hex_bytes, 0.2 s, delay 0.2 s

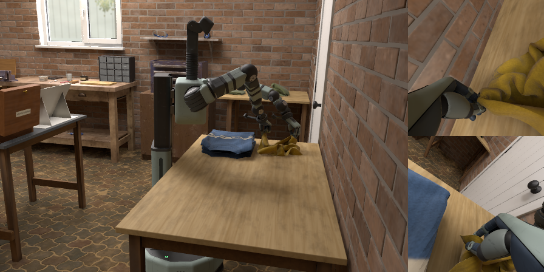R 368 566 2134, 0 100 0, 68 0 74, 0, tips 13 35 103, 14 43 104, 6 37 53, -8 36 47. L 535 565 2105, 2 100 -1, -73 2 68, 0, tips 13 -38 105, 19 -46 106, 4 -38 103, -11 -38 102. Base. Camera 1438, 1 26 97, 100 -2 0

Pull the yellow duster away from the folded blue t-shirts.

7EB7F679B800800800FEB8008008008008008008008008008008008007FC7F479E800800800FFD800800800800800800800800800800800800800800800
